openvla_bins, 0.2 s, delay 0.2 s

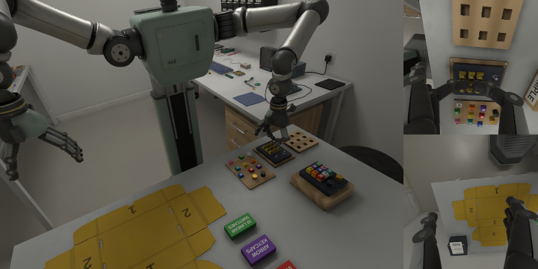R -393 72 570, 10 82 57, 88 -34 33, 126, tips 0 -75 145, 23 74 147, 0 74 147, -23 74 147. L 291 26 894, 10 82 56, 47 45 -76, 3, tips 0 11 129, 23 -86 141, 0 -10 130, -23 -85 142. Base. Camera 603, -10 -82 -56

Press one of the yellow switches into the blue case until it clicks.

128 128 128 128 128 128 255 128 128 128 128 128 128 128 128 128 128 128 128 128 127 129 128 128 128 7 128 128 128 128 126 127 128 128 128 128 126 126 128 128 128
